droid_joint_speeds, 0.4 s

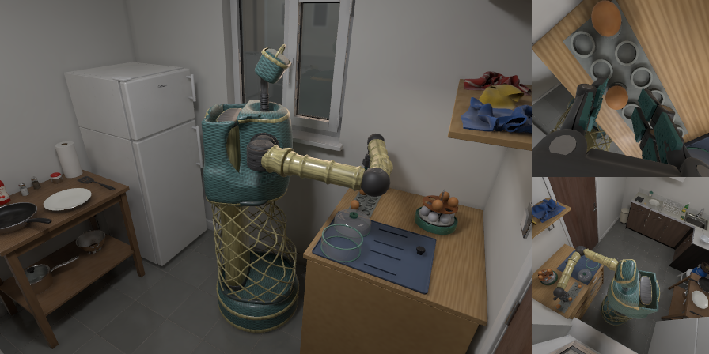R joints 89 23 89 109 89 89 67, 631 90 104, 0 1 -100, 33 -94 -1, 48. Torso joints 663. Base. Camera 319 -1563 956, -15 87 -47, 99 17 0

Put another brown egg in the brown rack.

[-0.03, 0.00, -0.03, 0.00, -0.03, -0.03, 0.01, 0.57, 0.000, 0.000, 0.000, 0.000]
